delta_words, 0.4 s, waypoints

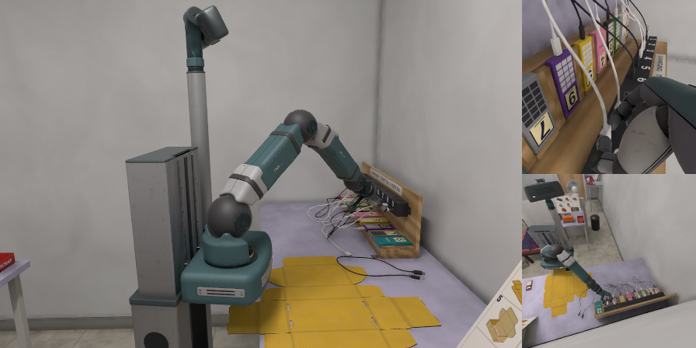R 478 431 1347, 77 64 -3, 4 0 100, 5, tips 18 32 107, 18 60 108, 6 45 63. Base. Camera 580, -1 20 98, 100 3 0

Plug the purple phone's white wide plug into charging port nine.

R right 8 down 2 away 1 tipaway 0 close 5t501510493i502490495m500499500 B500500500
